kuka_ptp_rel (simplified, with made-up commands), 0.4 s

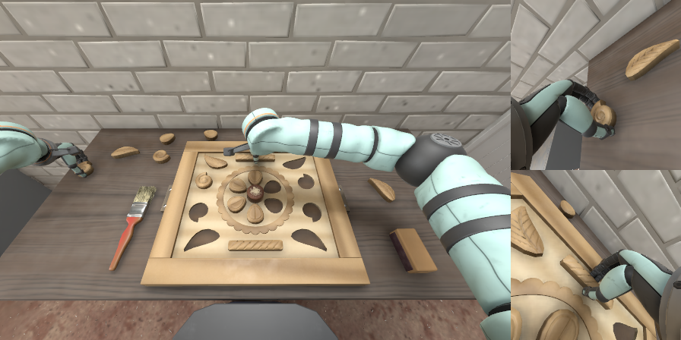R joints 87 34 -70 98 75 -100 111, 562 0 35, 0 0 -100, 100 4 0, 18, tips 13 23 105, 17 53 105, 4 53 106. L joints 31 87 -25 95 77 -68 72, 535 521 18, -1 0 -100, -88 -48 1, 44, tips 13 -7 105, 17 -64 106, 3 -62 106. Torso joints 182. Base. Head 0 40. Camera 183 2 452, 62 0 -79, 0 -100 0

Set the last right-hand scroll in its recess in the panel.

R: PTP_REL {A1 0.72, A2 0.52, A3 0.52, A4 0.43, A5 1.27, A6 -0.74, A7 0.03}
R: GRIP(32.2)
R: SET_thumb({thumb_x -0.2, thumb_y -9.2, thumb_z 0.2})
R: SET_index({index_x 0.1, index_y 9.2, index_z 0.1})
R: SET_middle({middle_x 0.0, middle_y 10.0, middle_z 0.3})
L: PTP_REL {A1 -0.01, A2 3.81, A3 1.79, A4 3.15, A5 4.15, A6 -0.52, A7 -1.30}
L: GRIP(28.6)
L: SET_thumb({thumb_x 0.9, thumb_y -1.0, thumb_z -1.0})
L: SET_index({index_x 0.1, index_y 2.5, index_z -0.9})
L: SET_middle({middle_x 0.9, middle_y 1.8, middle_z -1.1})
